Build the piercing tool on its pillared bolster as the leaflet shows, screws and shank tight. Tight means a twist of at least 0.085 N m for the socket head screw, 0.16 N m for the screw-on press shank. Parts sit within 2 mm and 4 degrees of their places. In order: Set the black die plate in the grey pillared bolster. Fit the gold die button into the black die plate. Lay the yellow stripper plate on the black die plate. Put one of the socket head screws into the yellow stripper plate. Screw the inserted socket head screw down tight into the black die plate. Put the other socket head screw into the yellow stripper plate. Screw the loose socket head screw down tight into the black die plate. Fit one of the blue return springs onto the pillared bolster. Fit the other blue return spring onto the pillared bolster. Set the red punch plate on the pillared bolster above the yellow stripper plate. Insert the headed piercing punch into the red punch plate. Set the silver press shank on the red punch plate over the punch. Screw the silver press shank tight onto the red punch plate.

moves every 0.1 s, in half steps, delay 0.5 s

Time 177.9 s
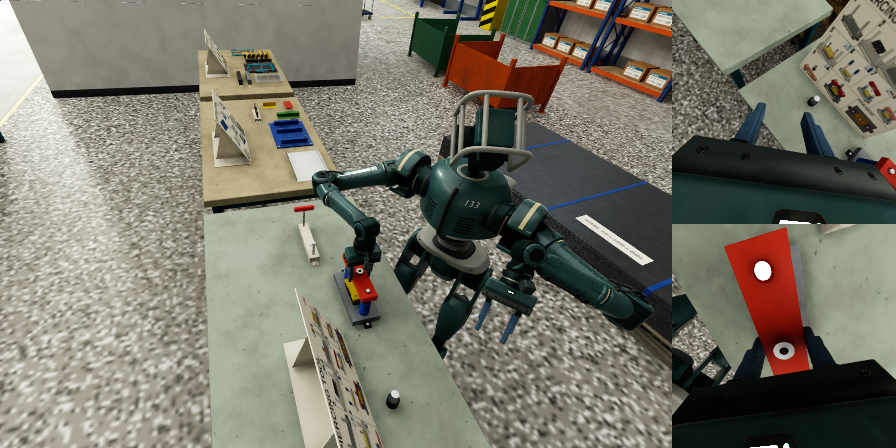C541 R533727449500600501405500468052e499679515 L606682368465575443415500552051e693671387

R502500501
R502500501
R502496501
R502496501
hold
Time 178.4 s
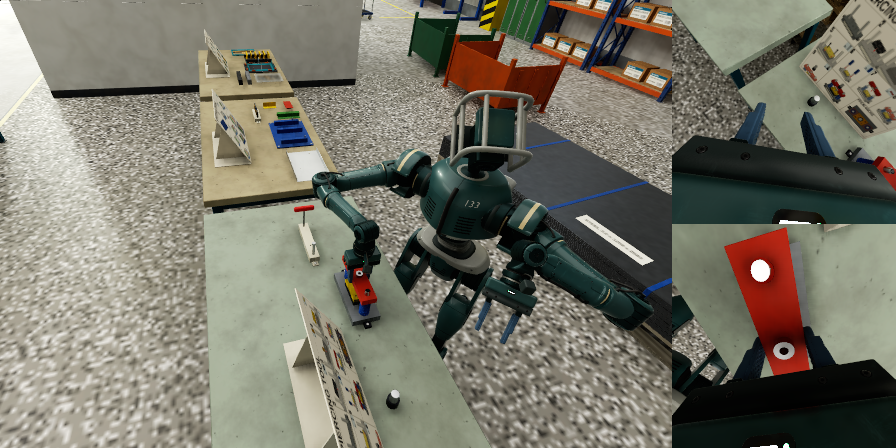C541 R533730449500600501405500468052e499681515 L606682368465575443415500552051e693671387

hold
R500488500
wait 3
R502500501500500500516
hold
R501500502
hold
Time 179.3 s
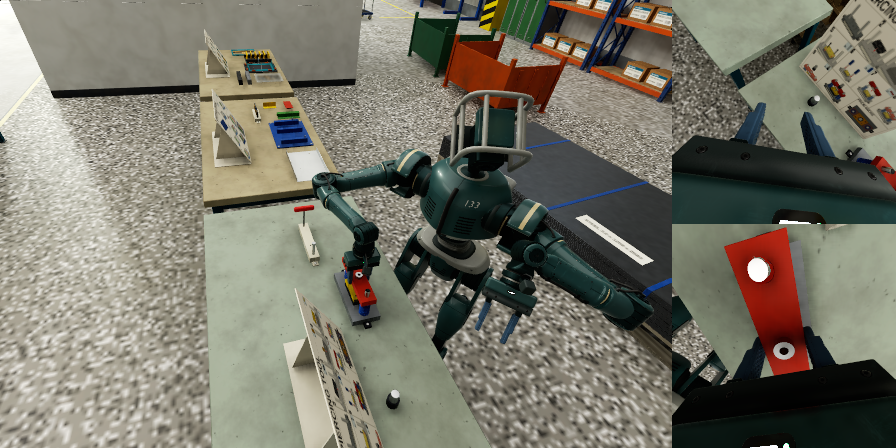C541 R533732449500600501405500469052e499681515 L606682369465575443415500552051e693671387

R499494502
R495472510500506500500
R483448521500518500468
R464436542500536500500
R446436559500552500500
R437448570500562500500
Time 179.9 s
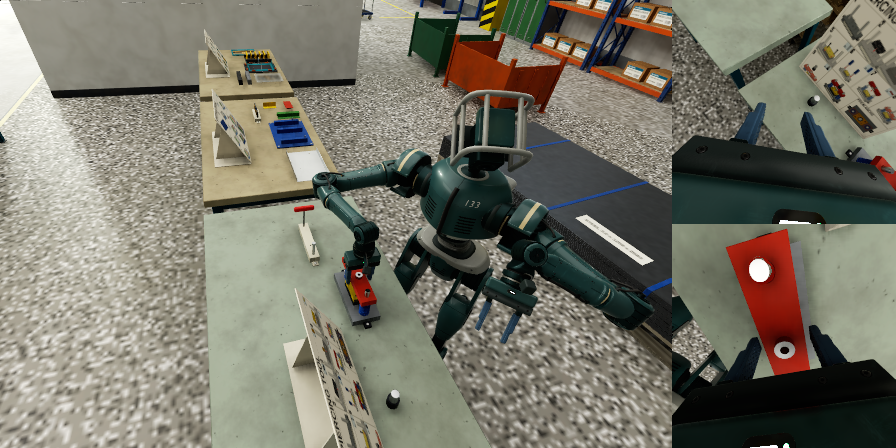C541 R533731449500600501405500469068e499681515 L607682369465574443415500552051e693671387

R432464576500566500500
R430480581500570500500
R428492581500572500500
R426504582499572498500
R429516579499570498500
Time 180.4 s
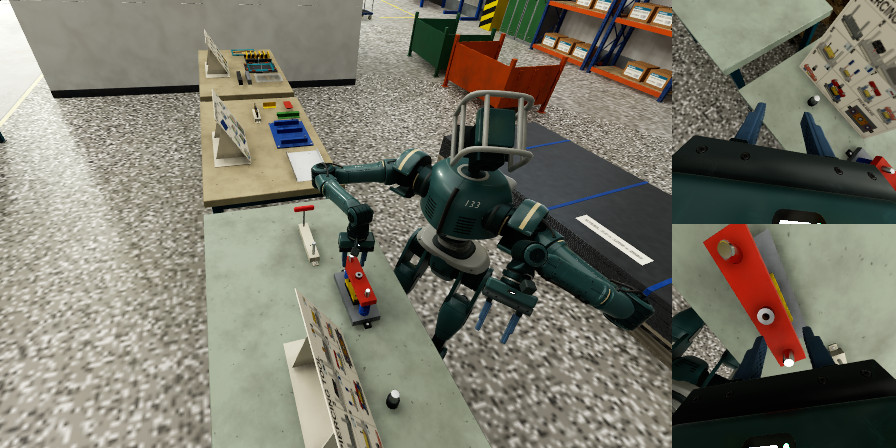C541 R525718458500600501400500494047e497675526 L607682369465574443415500552051e693671387

R430532576500568500500
R440542567501558502500
R458544548500540500500
R475536528500524500500
R489518512
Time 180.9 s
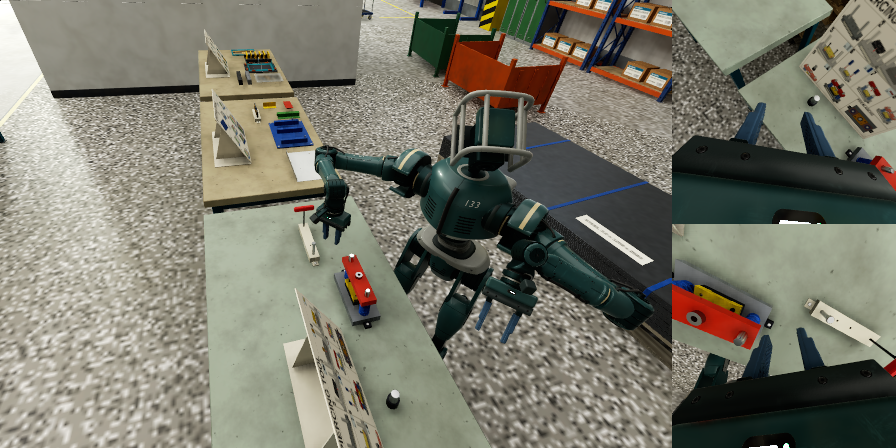C541 R506713480501600500418501557036e499673553 L607682369465574443415500552051e693671387

hold
hold
hold
hold
hold
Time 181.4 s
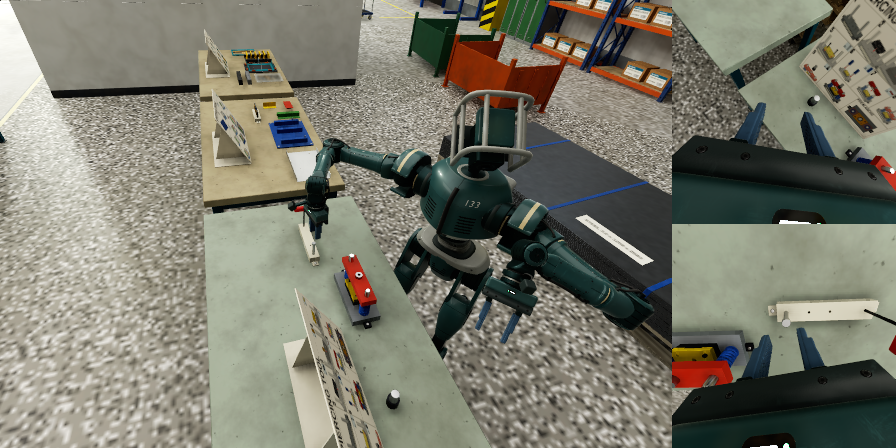C541 R492724496501600500453501588036e506674569 L607682369465574443415500552051e693671387

R499502498
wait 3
R500516500
R500532500
R500540500502500499500
R500542500
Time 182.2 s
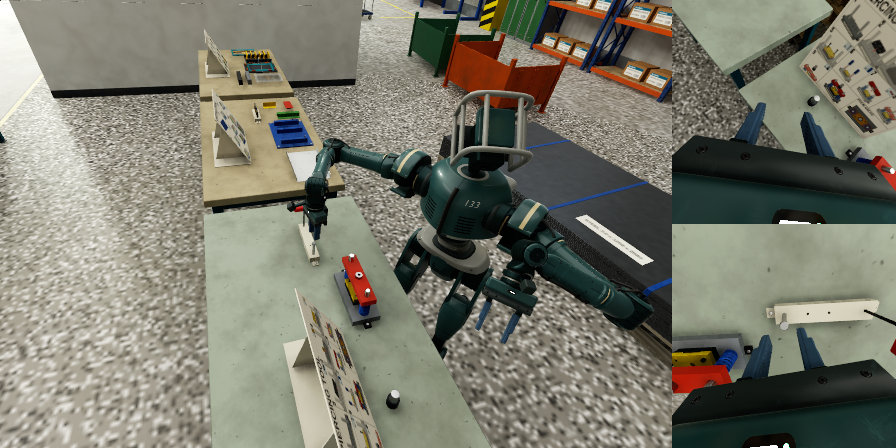C541 R492724495500600500453501588036e505674569 L607682369465574443415500552051e693671386

R500536500
R500526500
hold
R500504500
hold
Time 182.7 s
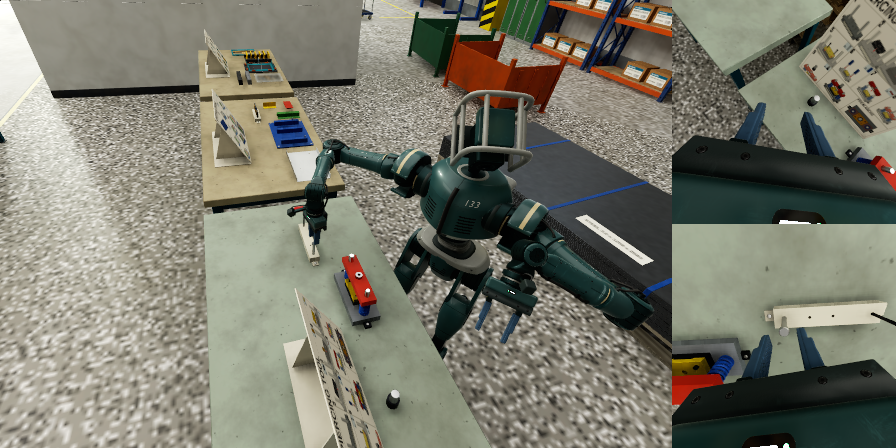C541 R492731495501600501453500588036e505675569 L607682369465574443415500552051e693671386

R500500500500500500464
hold
hold
hold
hold
hold
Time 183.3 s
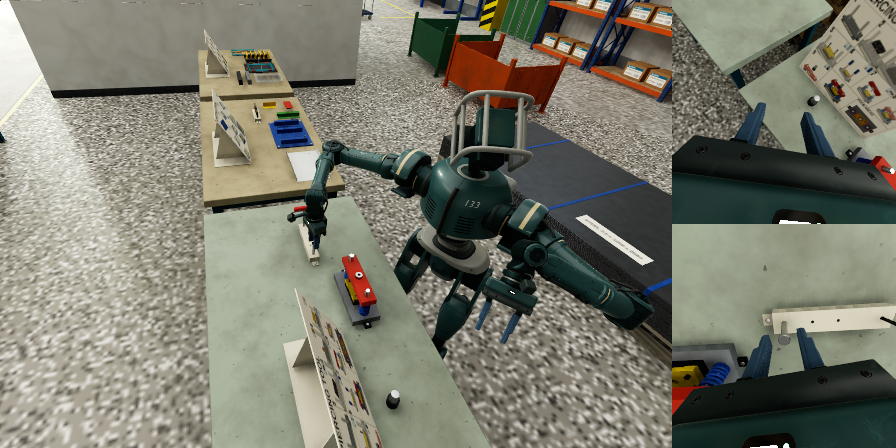C541 R491736495500600500453500588036e505676568 L607682369465574443415500552051e693671387

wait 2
R500472500
R502442499
R507416494500498500500e494478495
R513404486500494500500
R529410469500486500500
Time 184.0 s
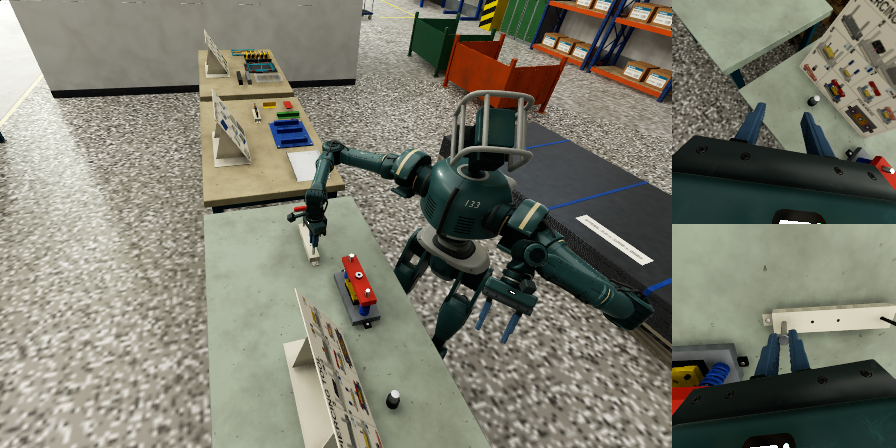C541 R491736495500600500453500588015e505676568 L607682369465574443415500552051e693671387

R544424452500478500500
R556444436500472500500
R564464425500470500500
R569478422502466499500
R571482421500466500500
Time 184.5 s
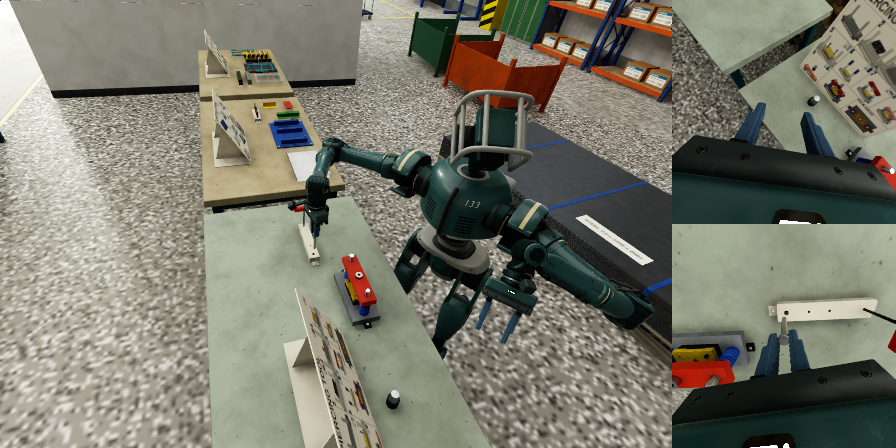C541 R494716493500600500450500587015e503672565 L607682369465574443415500552051e693671386

R571484421499466498500e492474407
R571486421499466498500e498466407
R569490422498466501500e505466409
R568494424498466501500e512466411
R554502441500474500500e513478430
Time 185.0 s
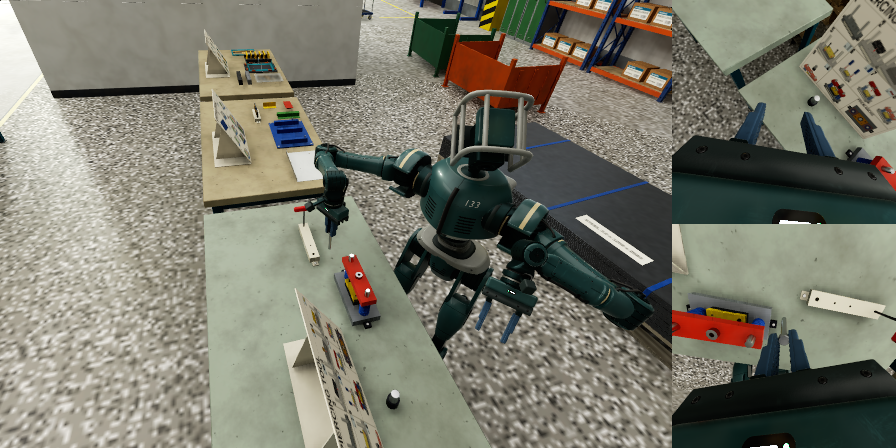C541 R509705476500600501430500571015e498671547 L607682369465574443415500552051e693671386

R536510460500484500500
R517508480498492499500
hold
hold
hold
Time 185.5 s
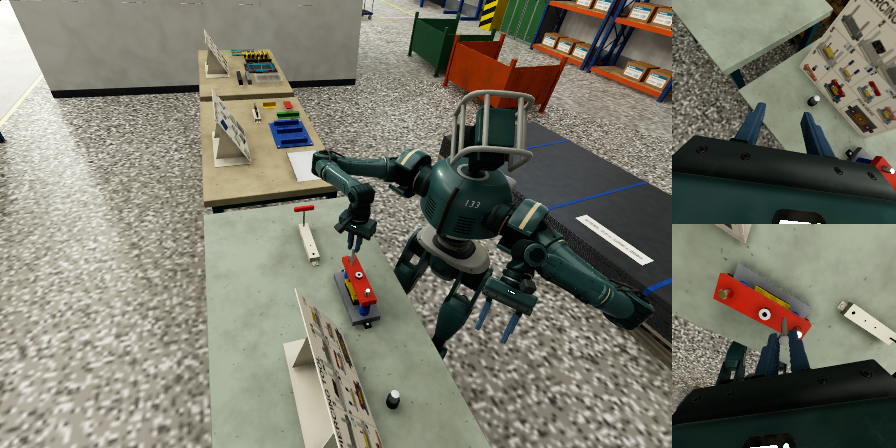C541 R530702453500600501409500542015e499662517 L607683369465574443415500552051e693671386

hold
hold
hold
R498500501
hold
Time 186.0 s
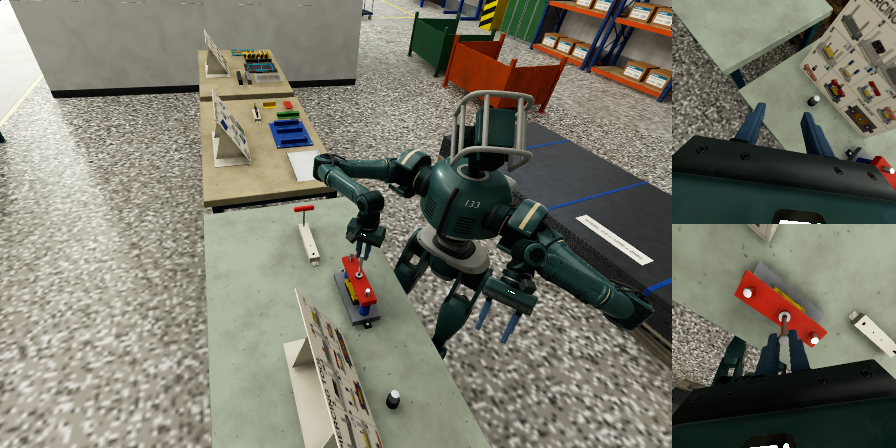C541 R533703449501600500407501538015e499662515 L607682369465574443415500552051e693671386

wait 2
R500504500
R500508500
R499510498
R499510498
R500510500
R500510500
R500510500
